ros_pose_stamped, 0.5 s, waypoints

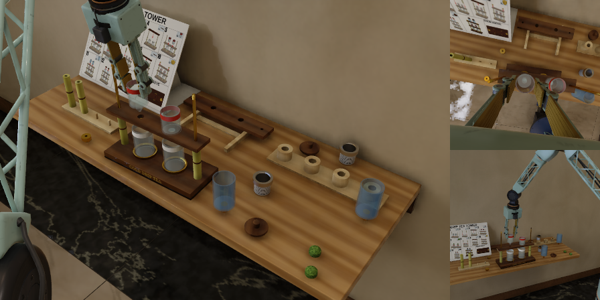R 802 273 255, 17 -5 -98, -21 -98 1, 51. Base. Camera -164 -387 957, 72 30 -63, 39 -92 0
pose: {position: {x: 0.8024, y: 0.2734, z: 0.2549}, orientation: {x: 0.991, y: -0.103, z: 0.087, w: 0.015}}
gripper: {position: 0.0507}
base: {forward: 0.0000, left: 0.0000, turn_left: 0.000}

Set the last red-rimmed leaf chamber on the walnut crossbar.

pose: {position: {x: 0.8016, y: 0.2720, z: 0.2477}, orientation: {x: 0.991, y: -0.104, z: 0.088, w: 0.010}}
gripper: {position: 0.0408}
base: {forward: 0.0001, left: 0.0000, turn_left: 0.000}
